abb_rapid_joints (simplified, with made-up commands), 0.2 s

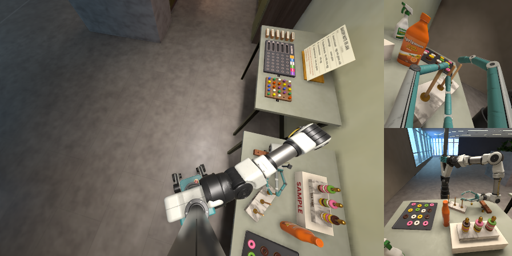R joints -34 110 -56 92 -49 94 75, -110 -499 148, -87 50 4, 50 87 -1, 36, tips 0 -5 199, 29 17 199, -29 17 199. Torso joints 263. Base. Camera 128 -27 1037, 35 -10 -93, -29 -96 -1
MoveAbsJ [-34.2,109.9,-56.5,91.6,-49.0,94.1,74.7], v10, fine, tool0;
g_MoveTo 35.5;
Set_thumb [0.0,-4.7,199.0];
Set_index [29.1,17.2,199.4];
Set_middle [-29.3,17.2,199.1];
Set_torso [262.7];
Set_base [0.0,0.0,0.0];

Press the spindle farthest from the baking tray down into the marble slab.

MoveAbsJ [-33.3,112.1,-58.5,93.3,-48.1,93.2,73.4], v60, fine, tool0;
g_MoveTo 33.6;
Set_thumb [0.0,-2.8,198.6];
Set_index [28.9,17.0,199.3];
Set_middle [-28.9,17.5,199.0];
Set_base [-0.1,0.1,0.0];
